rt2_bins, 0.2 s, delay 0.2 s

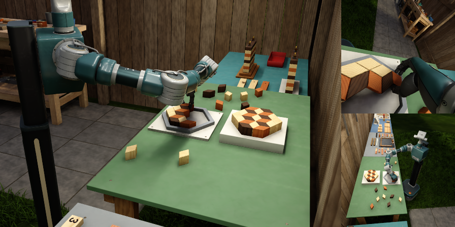R 549 -5 52, -1 -2 -100, -33 94 -1, 36, tips 14 21 125, 23 72 126, 6 73 125, -10 43 56, -22 42 51. Base. Camera -19 -1319 650, 32 85 -41, 94 -35 1

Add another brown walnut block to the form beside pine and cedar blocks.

0 128 128 156 130 127 128 138 128 128 128 128 128 128 128 128 128 128 127 131 128 127 131 128 128 128
